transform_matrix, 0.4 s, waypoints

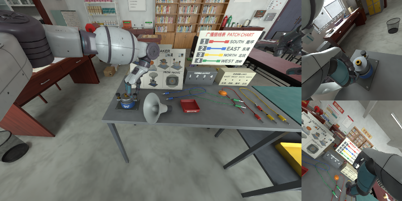R 661 -396 1143, 40 -13 -91, 91 12 39, 40, tips 22 17 145, 22 99 147, 9 54 93. L 726 179 897, 0 0 -100, 84 -54 -1, 15, tips 21 -39 153, 30 -75 154, 5 -74 154. Base. Camera 252 11 1273, 74 11 -66, 14 -99 0
right matrix: -0.058 0.914 0.402 0.661 0.984 0.120 -0.130 -0.396 -0.167 0.389 -0.906 1.143; gripper: 0.040; thumb: 0.022 0.017 0.145; index: 0.022 0.099 0.147; middle: 0.009 0.054 0.093
left matrix: 0.537 0.843 -0.005 0.726 0.843 -0.537 0.005 0.179 0.002 -0.006 -1.000 0.897; gripper: 0.015; thumb: 0.021 -0.039 0.153; index: 0.030 -0.075 0.154; middle: 0.005 -0.074 0.154
base: 0.000 0.000 0.000

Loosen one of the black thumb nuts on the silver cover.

right matrix: -0.058 0.914 0.403 0.661 0.984 0.120 -0.130 -0.395 -0.168 0.389 -0.906 1.144; thumb: 0.021 0.017 0.145; index: 0.021 0.099 0.146
left matrix: -0.255 0.967 0.002 0.723 0.967 0.255 0.003 0.181 0.002 0.003 -1.000 0.897; gripper: 0.000; thumb: 0.026 -0.075 0.137; index: 0.029 -0.054 0.144; middle: 0.007 -0.064 0.148
